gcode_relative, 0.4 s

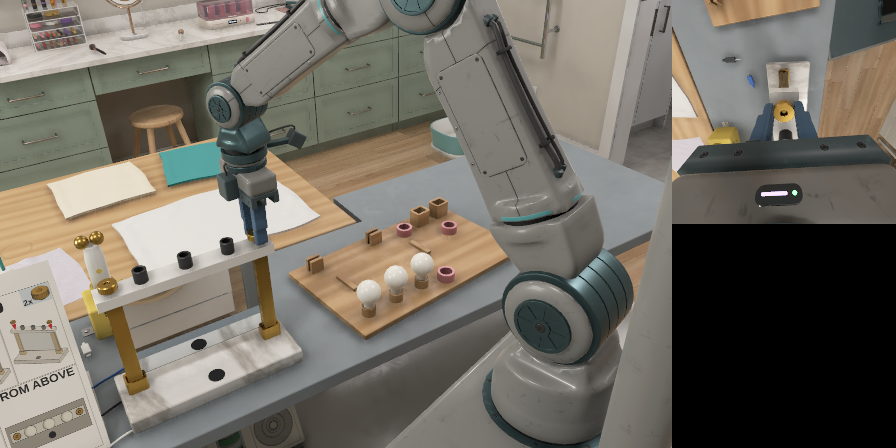R 549 73 243, 0 0 -100, -98 21 0, 27. Camera -158 560 759, 62 -59 -51, -71 -70 -5

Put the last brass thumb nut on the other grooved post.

G91 G1 X0.0 Y0.3 Z-1.0 A0.0 B0.4 C49.4 S41.7
